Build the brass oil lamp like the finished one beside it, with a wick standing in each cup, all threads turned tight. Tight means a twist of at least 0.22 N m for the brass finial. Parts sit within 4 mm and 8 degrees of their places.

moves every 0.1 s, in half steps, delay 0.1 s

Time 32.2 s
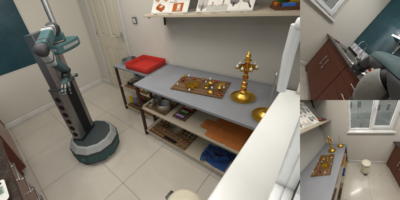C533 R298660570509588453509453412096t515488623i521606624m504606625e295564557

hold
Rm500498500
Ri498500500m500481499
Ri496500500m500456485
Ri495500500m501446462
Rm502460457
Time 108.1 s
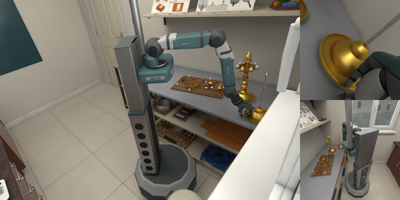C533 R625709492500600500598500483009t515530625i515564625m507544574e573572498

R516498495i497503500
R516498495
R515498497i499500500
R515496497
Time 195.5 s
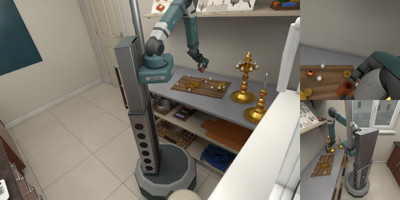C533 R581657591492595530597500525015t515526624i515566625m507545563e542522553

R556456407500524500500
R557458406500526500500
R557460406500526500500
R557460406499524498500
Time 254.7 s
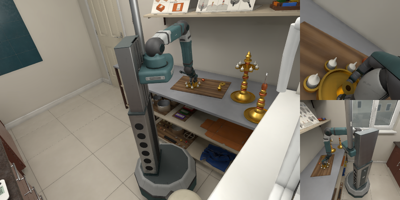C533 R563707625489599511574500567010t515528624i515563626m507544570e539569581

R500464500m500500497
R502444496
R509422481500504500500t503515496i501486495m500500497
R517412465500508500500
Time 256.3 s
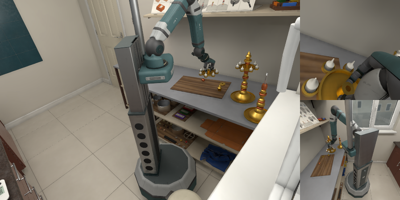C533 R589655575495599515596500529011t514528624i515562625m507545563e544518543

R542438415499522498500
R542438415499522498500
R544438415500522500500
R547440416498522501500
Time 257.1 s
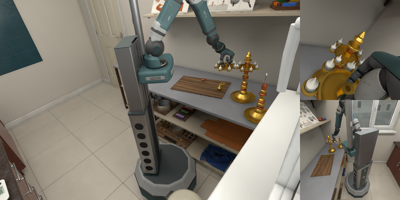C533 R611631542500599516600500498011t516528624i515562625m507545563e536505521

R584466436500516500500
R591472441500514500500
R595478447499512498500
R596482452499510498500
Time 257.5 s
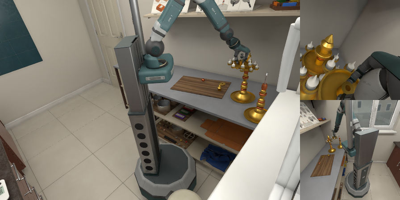C533 R630626530502599516599501487011t516528624i515563625m507545562e541509517

R589486459499508498500
R579490466499506498500
R559492476499504498500
R538494484t501515496
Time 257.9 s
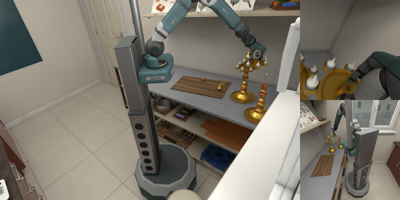C533 R648624523502599515598501483011t516529624i515563625m507545562e549516514

R518494491500502497500
hold
hold
R497496500500500500500
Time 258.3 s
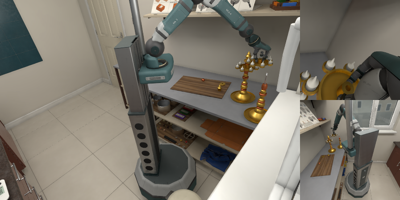C533 R650624522503599515598500482011t515529624i515563625m507545562e550517514

hold
R499498498
R499498488500502500500
R498498477500504500500
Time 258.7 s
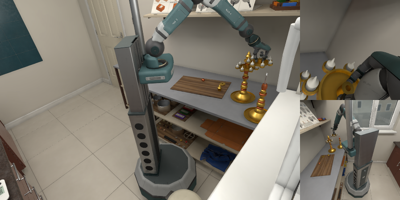C533 R650624521503599515598500481011t515529624i515563625m507545562e550517514

R496498461500508500500
R496498444500510500500
R494500428500512500500
R492500419500514500500
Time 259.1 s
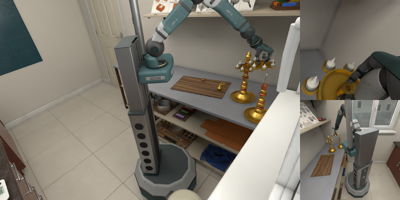C533 R649624508504599515596500473011t515529624i515563625m507545562e550517509

R493500423500514500500
R496498434500512500500
R496498451500508500500
R497498465500504500500
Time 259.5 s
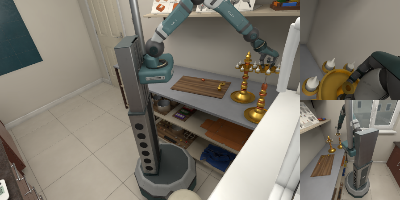C533 R649625496505599515594500466011t515529624i515563625m507545562e550517504

R497502482500502500500
R498506494
R499508498
R499508498
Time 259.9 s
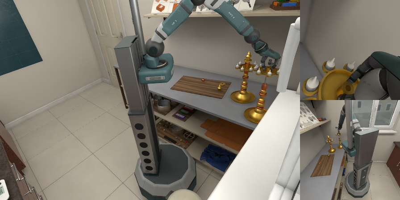C533 R648626494505599515594500465011t515529624i515563625m507545562e550518503

R499508498
R500508500500500500500
hold
hold
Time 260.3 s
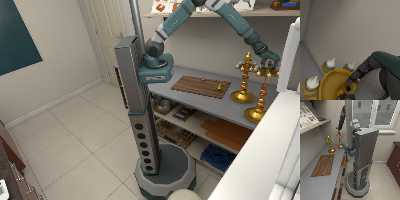C533 R649628494505599515594500465011t515529624i515563625m507545562e551519503

hold
hold
hold
R497512500
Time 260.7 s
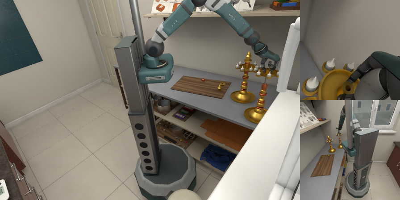C533 R649628494505599515594500465011t515529624i515563625m507545562e551519503

R497524500
R499524498506508498500
R498520497512518493500
R495514496517524490500
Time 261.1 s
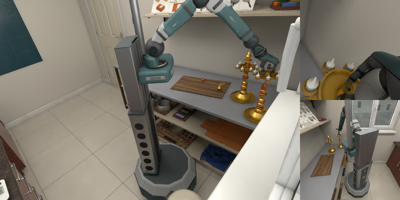C533 R648633494508598519591500459010t515529624i515563625m507545562e553521503

R495510496519526489500
R495510496521528487500
R495512496521528487500
R495514496519526486500
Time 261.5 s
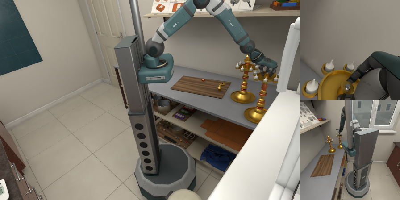C533 R648636494522593530581500442010t515529624i515563625m507545562e554522502

R495516496520524483500
R493518498520524480500
R493518498520522480500
R493516498519520481500
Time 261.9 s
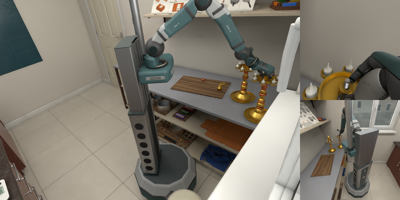C533 R648640494540583538569500428010t515529624i515563625m507545562e556525501

R493516498515516484500
R494514499512512486500
R496514498507506490500
R499516498
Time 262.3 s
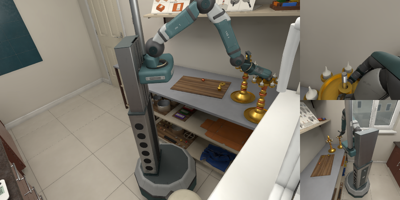C533 R648643494552575541563500422010t515529624i515563625m507545562e559528500

R497518500
R498512501500500500500
R500504500
hold
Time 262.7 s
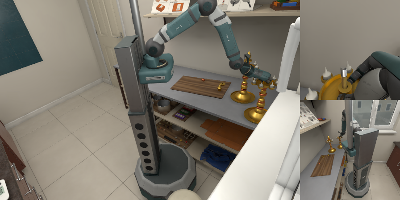C533 R648646494552575541562500422010t515529624i515563625m507545562e560531500

hold
R500500500498498504500
hold
R500500500500500500500
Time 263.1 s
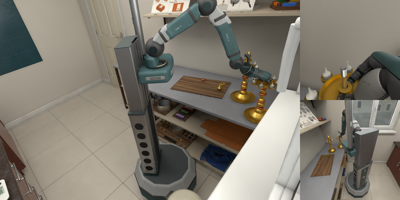C533 R648646493550576541563500422010t515529624i515563625m507545562e560530500

R497500500504504495500
R497502500507506492500
R497502500505504494500
R498500501502502496500
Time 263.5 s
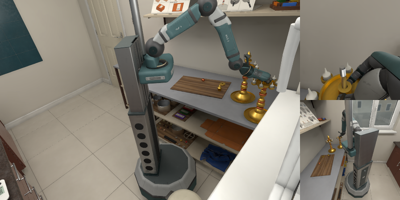C533 R647646493555573542561500421010t515529624i515563625m507545562e560531500

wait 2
R500502500t501511497i502490497
Rt500504499i500496499
R500500500t500499500i500501500
Rt500497500i500503500
Rt500495500i500505500
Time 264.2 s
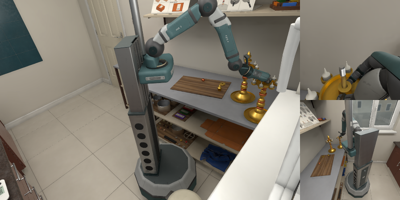C533 R647646494555572542561500420012t515528625i515564626m507545562e560532500

Rt500493500i500507500m500499505
Rt500496500m500498507
Ri500503500m499498507
Rm499500506
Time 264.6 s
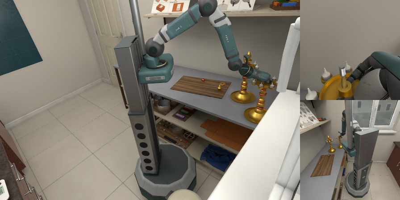C533 R647646494555572542561500420021t515522624i515571625m507543568e561532500

R500496500m500500505
R500492500m500500502
R500476500t500501500i500499500m500500502
R497460500
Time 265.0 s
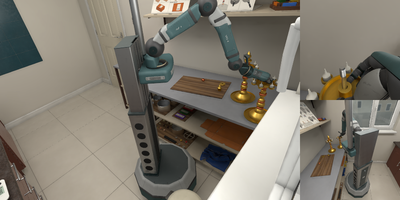C533 R647645494555572542561500420021t515522624i515572626m506543573e559530500

R488454491500502500500
R475458483500504500500
R457470475501508502500
R440480469500508500500
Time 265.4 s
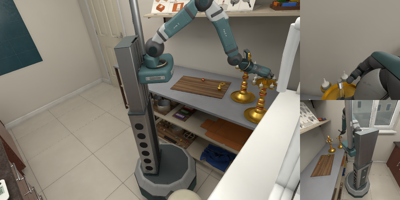C533 R644636491556572541559500419020t515522624i515571626m506543574e553522499

R433488487498504501500
R433494517497498502500t500498500i500502500
R431498548496490505500
R431504571495484506500
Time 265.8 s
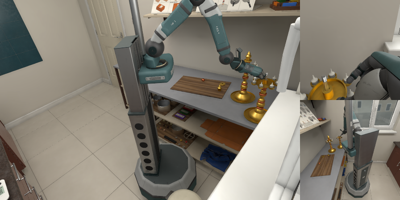C533 R629633491556573539558499419021t515522624i515572626m506543574e547515500

R432508583494480505500
R438512588495480504500
R446518592496478505500
R452522597496476505500
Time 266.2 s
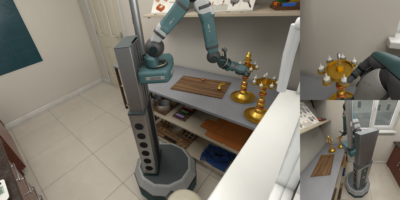C533 R615635508548577543569498428023t515521624i515573626m506543574e545513507

R459526600495472504500
R466530602495472504500
R476534599492470506500
R484536596489468506500
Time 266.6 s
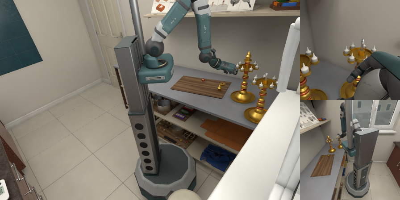C533 R605641528536580548582498443023t515521624i515573626m506543574e549516517

R490536597489466506500
R491540599489468506500
R493542602491468504500
R494544604492470503500
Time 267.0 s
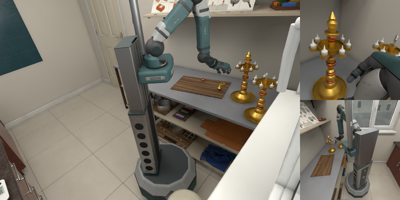C533 R602650548521585548594497465023t515521624i515573626m506543574e552522529

R494544604494470502500
R493544602494470502500
R493542602492472503500
R493542602494472502500
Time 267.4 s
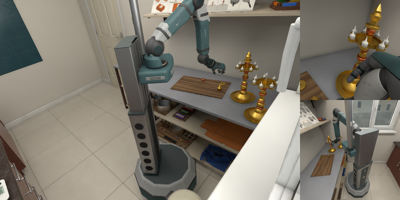C533 R601660570509588546599497486023t515521624i515573626m506543574e554530542

R492544603493472500500
R492544603493472500500
R492544603493474500500
R493544602493474500500
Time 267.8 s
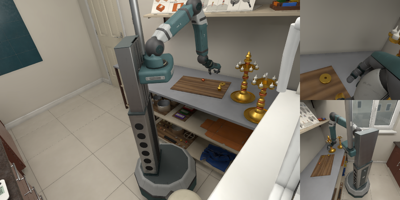C533 R598670591499591541600498507023t515521624i515573626m506543574e553539555

R493544602493476500500
R492542600493476500500
R490542602494476499500
R492542600494478499500
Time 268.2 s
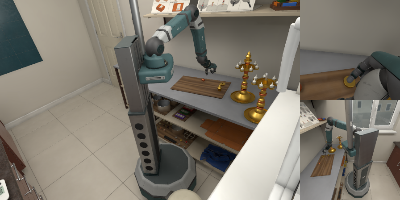C533 R597680613492593535597499526023t515521624i515573626m506543574e551551566

R493540592494480499500
R495536581494482499500
R495526561496488498500
R496516538499492498500
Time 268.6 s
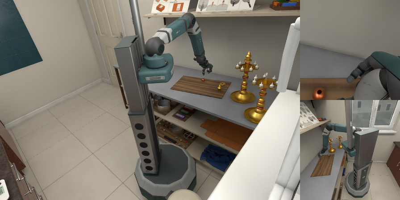C533 R595688632487595529592500539023t515521624i515573626m506543574e548562573

R499506518
hold
R498500501500500500500
hold
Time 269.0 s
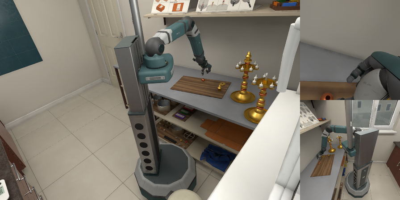C533 R594690635487595528591500541023t515521624i515573626m506543574e547564574

hold
R498508507
R493520515500498500500
R490540520500496500500
R489554523500496500500
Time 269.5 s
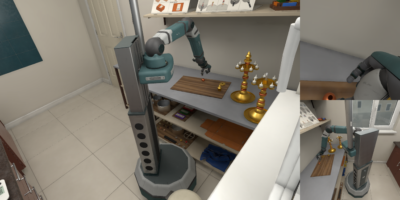C533 R593693637487595528591500543023t515521624i515573626m506543574e546569576

R490558517500496500500
R494554509
R497544502
R500530500502500499500t500506500i500495500
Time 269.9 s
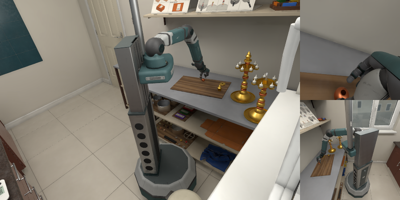C533 R592705640486595527590501545023t515521624i515573626m506543574e545580577

R500516500
Rt500505500i500494500
Rt500505500i500494500
R502500499t500501499i500497499
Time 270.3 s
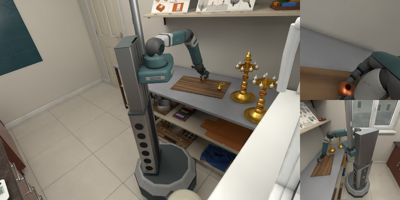C533 R591708641486595528590500545016t515525625i515569626m506543574e545583577

Rt500505498i500494498m500500499
Rt500510497i501491497m500500497
R500498500t500511498i501491498
R500492500t501510498m500500497
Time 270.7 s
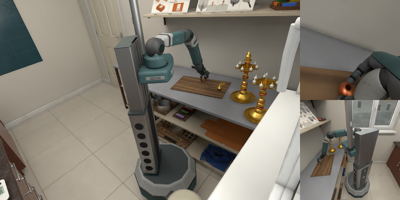C533 R592708640486595528590500544014t515526624i515567625m506543572e545583577

R500480500m500500497
R499462498m500500497
R500444493m500500497
R504428475500504500500
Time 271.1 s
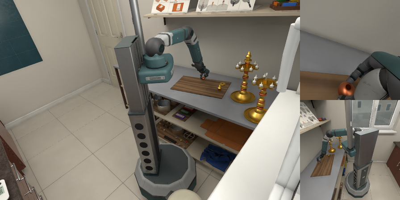C533 R592700640487595528590500544014t515527624i515567625m506543568e546575577

R509424451500508500500m500500497
R513432426498510501500
R514446408498514501500m500500497
R515452399500516500500
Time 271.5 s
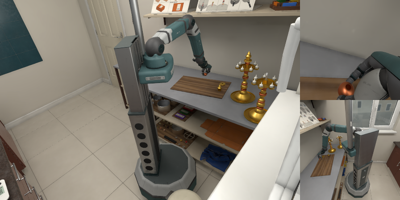C533 R594686626489595529593500537014t515527624i515567625m506543565e549557571

R518454397500516500500
R518454397498518501500m500501499
R518454397498518501500
R517456395500518500500
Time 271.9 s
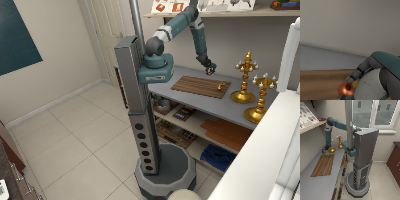C533 R598676604493595530597500525014t515527624i515567625m506544563e552544560

R517456395498520501500
R520454396498520501500
R520454396500522500500
R519456394500522500500
